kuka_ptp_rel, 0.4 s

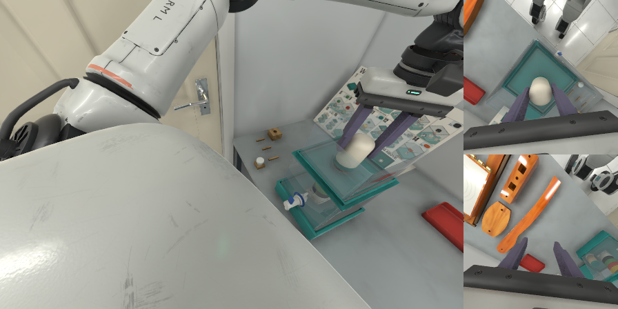R joints 111 64 -100 110 96 -85 29, 469 -298 258, 20 6 -98, -28 96 0, 67. L joints 121 20 -116 80 121 -83 86, 508 111 284, -1 1 -100, -57 82 1, 55. Torso joints 382. Base. Head 54 49. Camera 115 63 568, 38 53 -75, 81 -58 0

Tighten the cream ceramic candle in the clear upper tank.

L: PTP_REL {A1 0.00, A2 0.00, A3 0.02, A4 -0.01, A5 -0.02, A6 0.01, A7 0.14}
L: GRIP(47.3)
